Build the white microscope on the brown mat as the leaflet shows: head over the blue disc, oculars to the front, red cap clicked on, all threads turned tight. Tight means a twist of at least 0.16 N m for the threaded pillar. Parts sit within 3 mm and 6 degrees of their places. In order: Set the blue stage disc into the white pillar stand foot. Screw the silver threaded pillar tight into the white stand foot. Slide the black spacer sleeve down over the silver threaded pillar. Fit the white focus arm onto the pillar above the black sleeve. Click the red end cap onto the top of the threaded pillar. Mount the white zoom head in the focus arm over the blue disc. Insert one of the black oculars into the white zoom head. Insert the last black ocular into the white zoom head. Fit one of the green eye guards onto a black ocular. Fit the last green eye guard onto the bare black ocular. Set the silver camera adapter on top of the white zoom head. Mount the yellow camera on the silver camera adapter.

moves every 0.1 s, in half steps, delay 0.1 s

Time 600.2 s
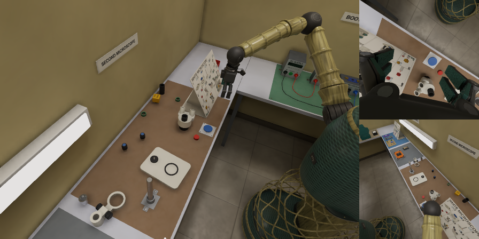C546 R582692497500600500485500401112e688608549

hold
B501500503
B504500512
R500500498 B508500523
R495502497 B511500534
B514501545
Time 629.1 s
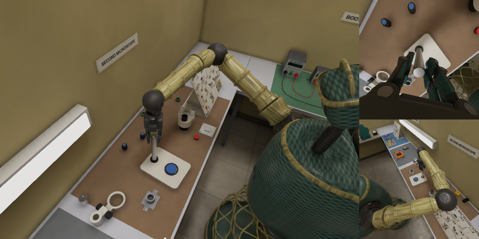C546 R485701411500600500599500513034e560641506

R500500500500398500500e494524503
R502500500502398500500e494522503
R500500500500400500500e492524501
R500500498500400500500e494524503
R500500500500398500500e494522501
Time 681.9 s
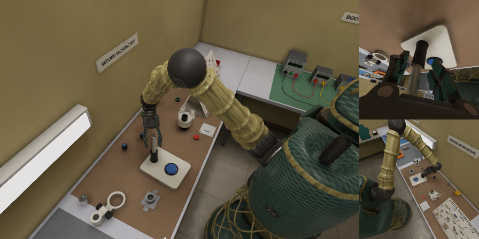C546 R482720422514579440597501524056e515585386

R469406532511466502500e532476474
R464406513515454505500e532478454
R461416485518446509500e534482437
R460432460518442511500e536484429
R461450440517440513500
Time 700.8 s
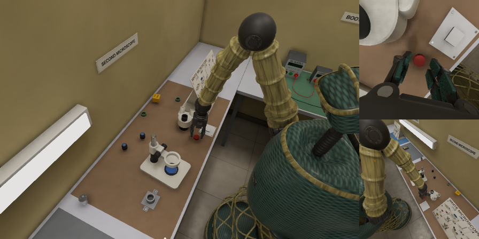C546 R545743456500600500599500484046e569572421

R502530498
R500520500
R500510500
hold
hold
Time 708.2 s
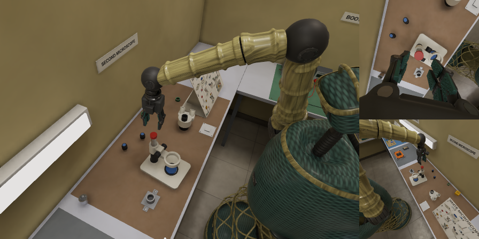C546 R485673411500600500596500474054e592563391

R500492500
hold
hold
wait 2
R498502498498500500500
R495502497496500503500
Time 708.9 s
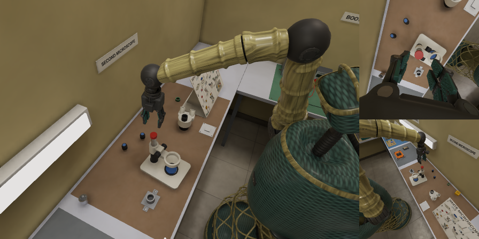C546 R485672411500600500596500474054e593563391

R493504495495500505500
R493504493493498507500
R490506492491498508500
R486506490489500508500
R484506489490500510500
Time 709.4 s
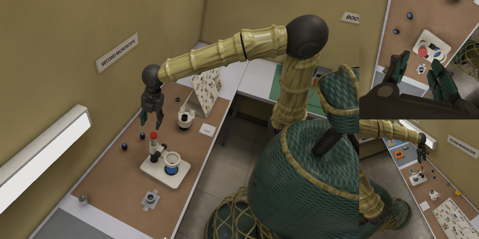C546 R482674409494600492596504474054e592562397

R481506487488500512500
R481504485484500515500
R479504487485500517500
R478502488485502517500
R475500484483502517500
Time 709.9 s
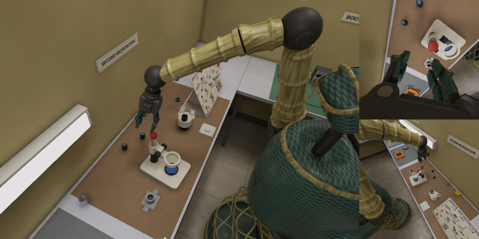C546 R477675405480596480595514472054e593560408

R473498485481504520500
R472496491481506522500
R474492492481508522500
R474490492481510522500e505498562
R473488495481510522500e506500566
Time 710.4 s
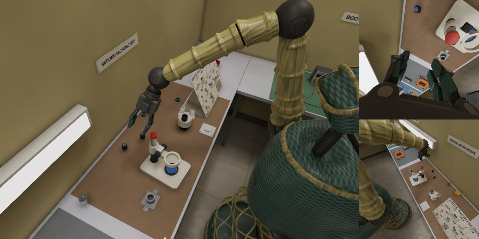C546 R469673402461585466589526463054e594560424

R474486501483512521500e507504574
R475484508483516521500e510506577
R480484512483518519500e510508579
R480484516485520519500e510512581
R483484521485522517500e511516583
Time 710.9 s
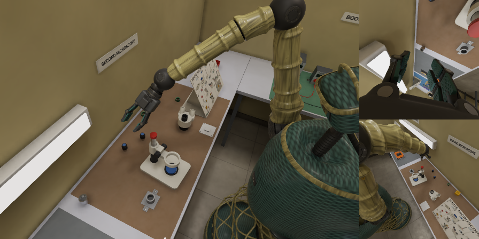C546 R462669404440570462576535445054e595562444

R489486528486522515500e511518585
R491488532488524514500e513522585
R496492537490526510500e513526585
R501496542491528506500e513528585
R506500546491528504500e513532585
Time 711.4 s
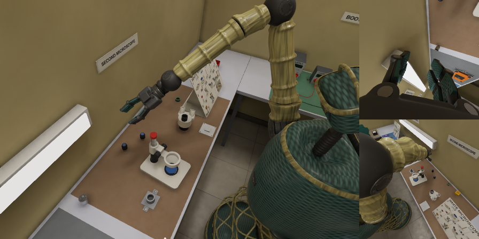C546 R460666413426560470558535427054e598566462

R513508549492528499500e513536585
R515510550491528497500e513540583
R519516551493530495500e512542579
R524520553492530491500e511546575
R528524554492528487500e511548573
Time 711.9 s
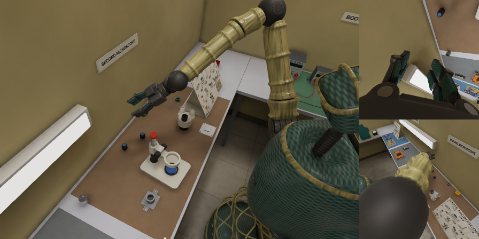C546 R465670429421560488534527410054e603579490

R530528556491528485500e511550571
R532532553491528483500e510554567
R534534553491528481500e510556565
R538536552493528481500e509558563
R541536550492526479500e511558559
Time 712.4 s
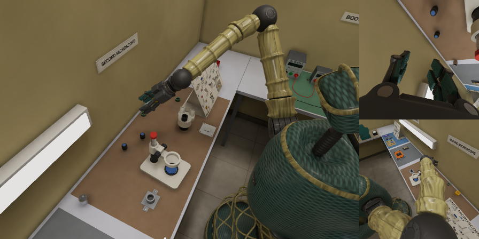C546 R475678444431572503512515402054e606594509

R545538547490524477500e512558557
R547538545490522477500e511558553
R550536542492522477500e513558549
R551536538492520475500e512558545
R553534533492518475500e514558542
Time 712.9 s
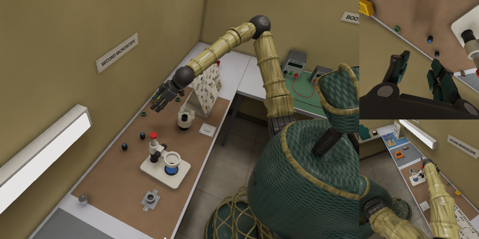C546 R488689457449586508493506400054e610611524

R554530531494516477500e515556538
R554528527494514477500e516554534
R553526525494514477500e515550530
R553522523494512477500e515548528
R550520520494510479500e515546526
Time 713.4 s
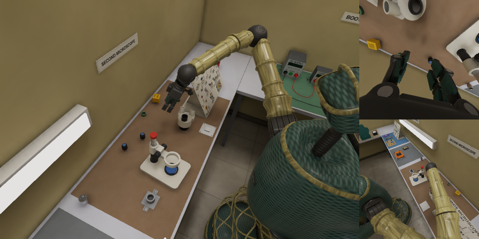C546 R504696465471595508481502402054e615627534

R548518518494508479500e516542523
R546516516495508481500e516538520
R541514513495506483500e515536518
R539512511495504485500e513532514
R534510510495504485500e512528512
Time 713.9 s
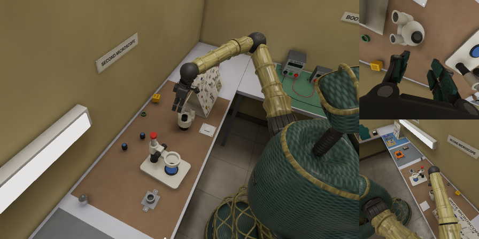C546 R516701470488599503475500403054e620638540

R532506509496504487500e510528510
R528506507498504488500e508524509
R524504508498502490500
R519504505499500492500
R515502503499502494500
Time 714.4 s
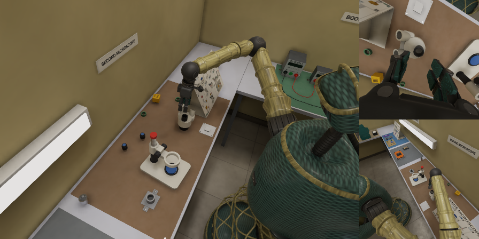C546 R524702472498600501473500404054e623644542

R513502502499502494500
hold
hold
hold
hold
R502516498
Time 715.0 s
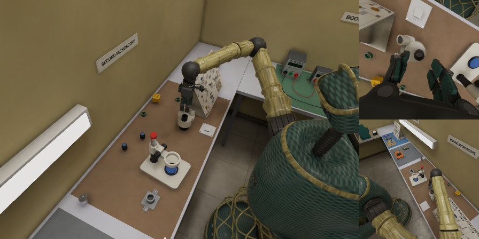C546 R525703473500600500472500404054e624645542

R502536498e497518505
R500548498e495524507
R500554498e495518505
R502554498
R502550498
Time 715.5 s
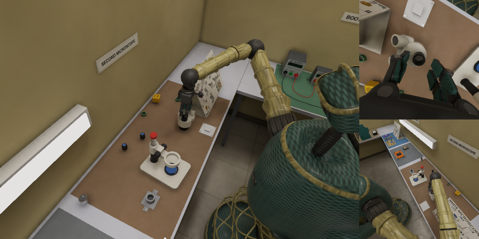C546 R525716473500600500472500404054e622649543

R500544498
R500538500
R500528498
R502520498
R502510498
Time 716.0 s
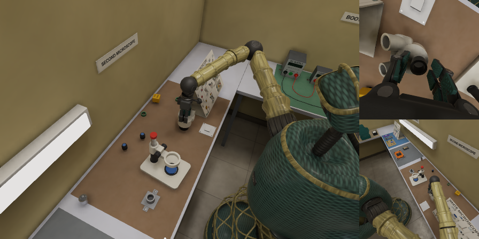C546 R525725472500600500472500404054e621651544

hold
hold
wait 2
R500500500500500500467
hold
hold
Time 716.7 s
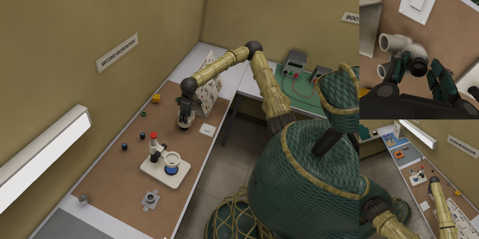C546 R525726473500600500472500404036e621651544

R500498498
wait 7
R499498496
hold
hold
hold
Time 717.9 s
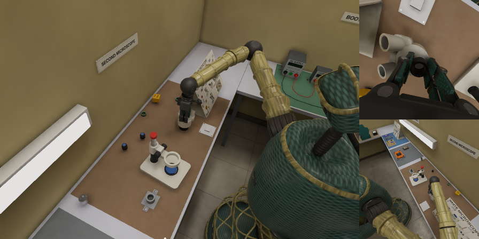C546 R525726472500600500472500404035e621651544

R504484497
R507470495
R520454488
R533442482
R546440475e527510505
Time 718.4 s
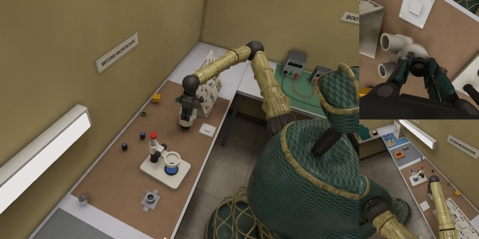C546 R530718470500600499472499404035e625651544

R554446472
R552458472
R542468476500500500500
R531478482
R520484488
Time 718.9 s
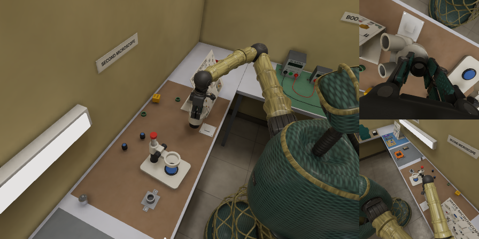C546 R542709464500600499472499404035e632656546

R511490494
hold
R500494498
hold
R500492498504500499500 B500500499
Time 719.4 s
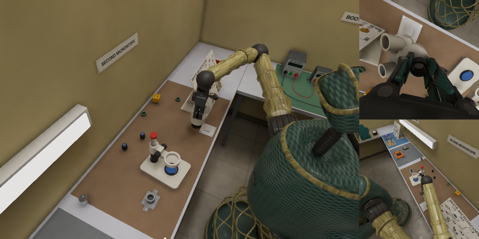C546 R543709464500600499472499404035e632656546

B500500492
B500500478
R504494499 B500500462
R504494501 B500500449
B500500440
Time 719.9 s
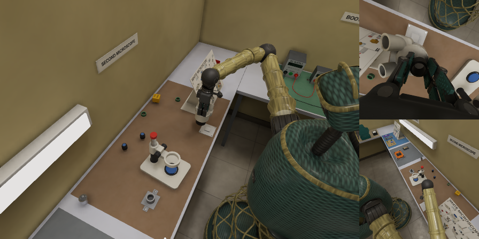C546 R555709475500600500462500408035e652656546

R502492500 B500500434
B500500431
B500500432
B500500438
R499494496 B500500447
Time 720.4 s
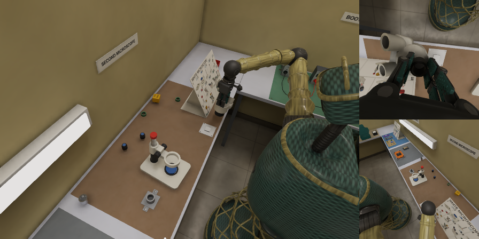C546 R587709495500600500440499420035e699656540

B500500460
B500500474
R495492497
hold
hold
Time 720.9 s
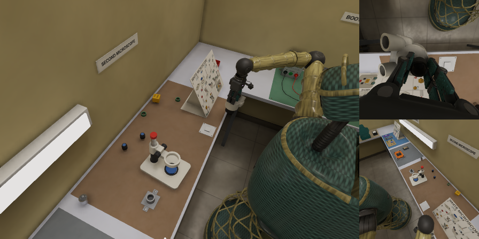C546 R598708499500600500433500426035e713656535

R500494498
hold
hold
hold
R483482485502502500500
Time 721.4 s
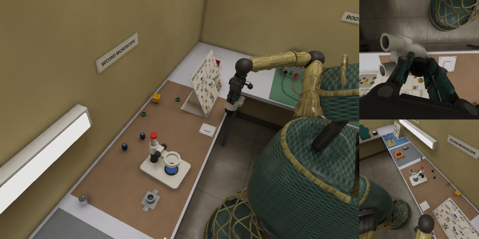C546 R598709499500600500433500426035e713656535

R465470472502506500500
R441460456502512498500
R424454438502520498500
R414452426504528499500e390382485
R410456418504534499500e384388476
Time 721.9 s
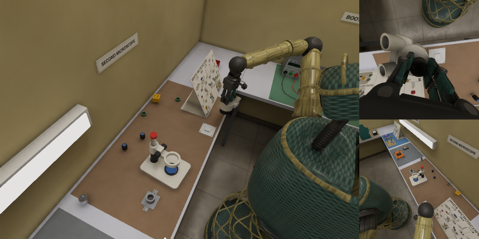C546 R581700486500600500422500437035e691629533

R412462414502540500500
R415466411502546500500
R418466405502552500500e382400442
R419466397502558500500e383410436
R421468396500560500500
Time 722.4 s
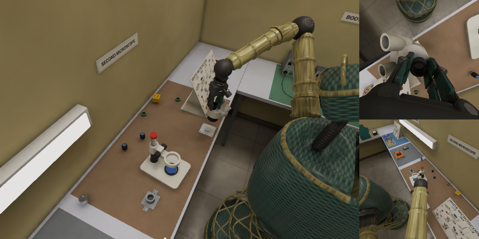C546 R558692461500600500402500479035e658601519

R423468398500558500500
R421470398502550500500e398428408
R419474399502544500500e399444410
R415482401500538500500e400454408
R413486402500534502500e402464408
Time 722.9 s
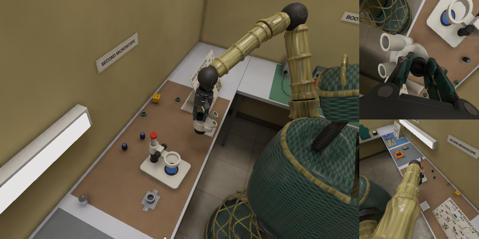C546 R536687433500600500403500525035e629582493

R413492402500528500500e402474408
R414496404500522500500e405484409
R419500411500518500500e412494418
R426502418500516500500e422502427
R439502434500512500500
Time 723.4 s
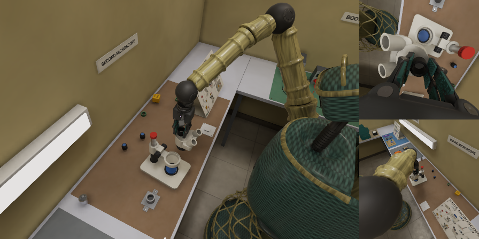C546 R514688407500600501411499545035e603579469

R452502448498508500500
R467502463498504500500
R480502477
R490498490500502498500
R497494496e495506507
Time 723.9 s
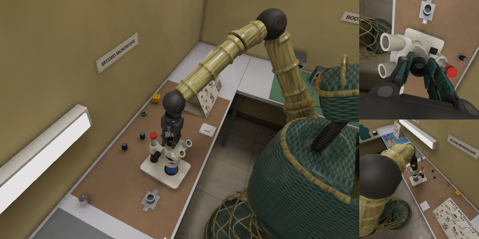C546 R505690398500600501413499549035e595580459

R500492500e498506513
R500492502498500500500e501502508
Re503500504
R502494498498500498500
hold
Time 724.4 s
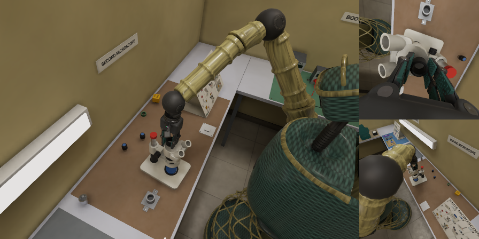C546 R505690398499600500413499549035e595581461

R503504504497500496500
R505516505497500496500e497500494
R505520505497500496500e499492482
R502512502e498492480
R502508500e496498489
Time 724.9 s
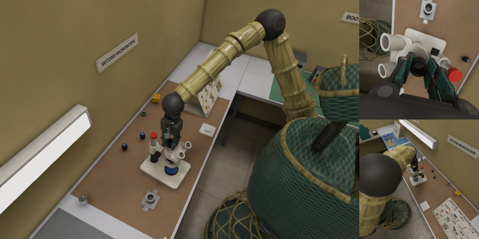C546 R506695399501600498413501549035e594580458

R500512500e493504497
R500524500e488510500
R500532500e482512499
R502528500e484510501
R502520500e488508502
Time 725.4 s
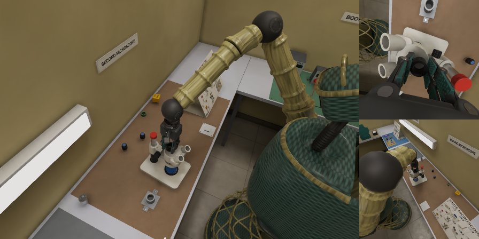C546 R505703399501600499413501549035e591582457

R502512500e492508501
R502506500e494506503
R502500500e497504505
Re498502500
hold
hold
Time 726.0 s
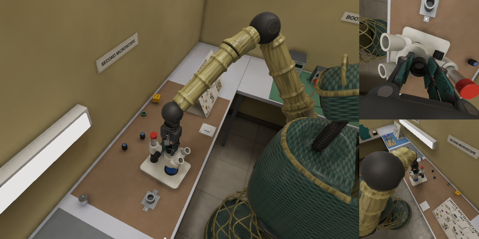C546 R506705399500600498413501549035e589582457

R500494500
hold
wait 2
R502500500500500500513
hold
hold
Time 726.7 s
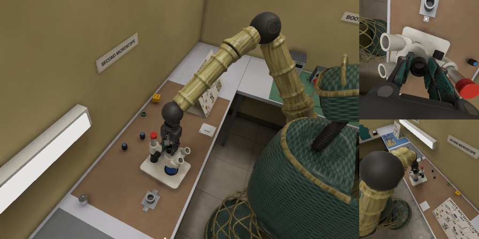C546 R506705399500600498413501549043e590582456

hold
hold
R500486500
R500464500
R498440502e526486510
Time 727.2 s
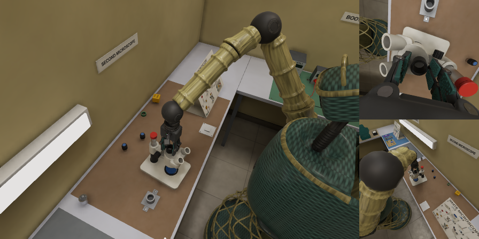C546 R506702399501600498413501549048e591581457

R495424505e531484515
R478420516e522490512
R458424526500498500500e506500511
R431438537e484514511
R408452545502496500512e462528505
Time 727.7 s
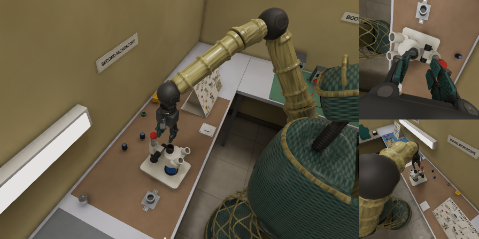C546 R496681405500600498412501548048e595580460

R395478549502496500500e443544500
R387502553502496500500e431554500
R391532552502496502500e425562499
R399556550502496502500e427570499
R410578544502496502500e429574498
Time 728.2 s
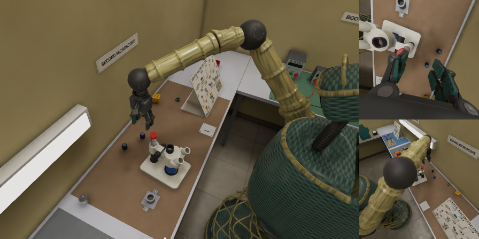C546 R468684419501600499410502544060e576596461

R420594541502496502500e433576500
R433606532502496502500e438576497
R441612525e442578496
R450610517500498502500e448574495
R457604512501498504500e454568494
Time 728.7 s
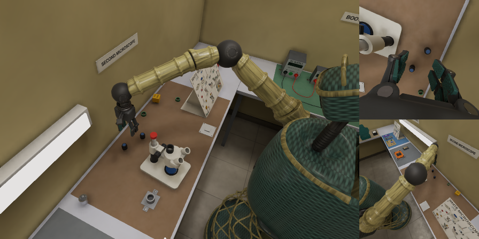C546 R449712427502600499409502542060e559618460

R468590506e464558492
R476572502502498502500e472548493
R484552499
R489538498
R496520499
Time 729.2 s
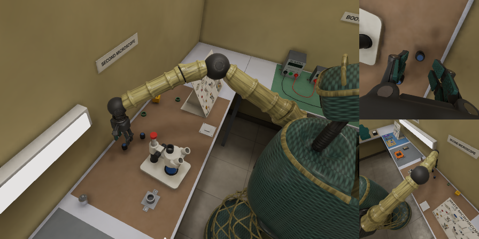C546 R443730428501600500409501541060e551630458

hold
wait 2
R500500500
hold
hold
R500500502
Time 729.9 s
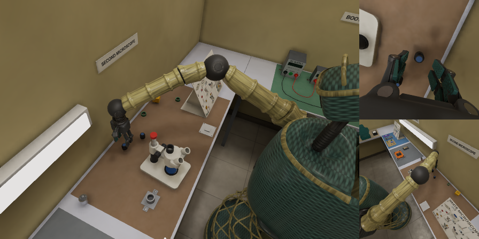C546 R443730428500600500409500541060e551630458

hold
hold
hold
R501520496
R499542494
R499550496
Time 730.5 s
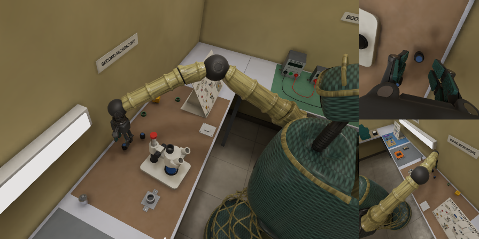C546 R443732428500600500409500541060e551631458

R500544498e493524505
R502536498
R500528500
hold
R500504500
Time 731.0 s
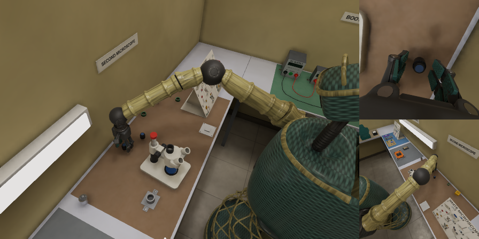C546 R443744427501600500409500541060e548637458

hold
hold
R500500500500500502460
R500498500500500502460
R502498500500500500460
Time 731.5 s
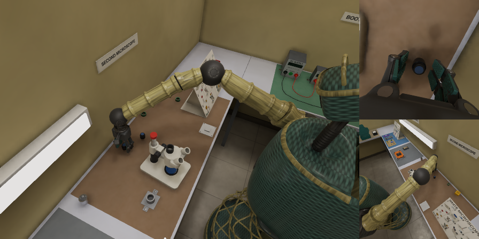C546 R443744427500600500409500541048e549637458

R500500498498500500478
hold
R500500500
hold
hold
R505484503502498500500
